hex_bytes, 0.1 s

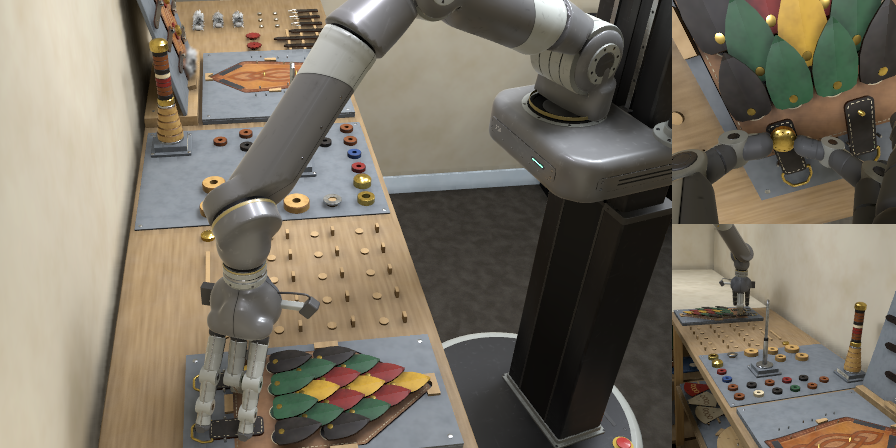R -116 827 765, -1 100 -5, -21 -5 -98, 20, tips 0 -23 158, 30 115 165, 0 20 160, -30 115 165. Base. Camera 861, 1 59 81, 100 -2 0

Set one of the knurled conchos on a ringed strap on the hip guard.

7FC80380C800800800E68800800800800800800800800800800800800800800800
